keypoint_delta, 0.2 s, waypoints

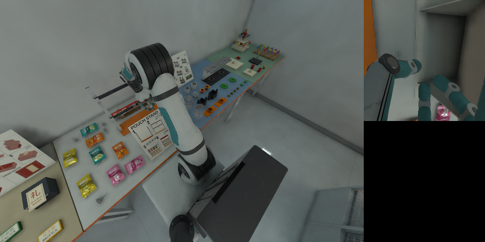R -209 639 570, 34 94 -7, -13 -3 -99, 25, tips 0 -20 147, 112 -36 129, 12 17 147, -12 17 147, -112 -36 130. Base. Camera 863, 0 82 57, 100 0 0

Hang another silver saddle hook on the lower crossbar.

R501553496489503511487505502t500499500i500500500m500500500r500500500l500500500 B500500500
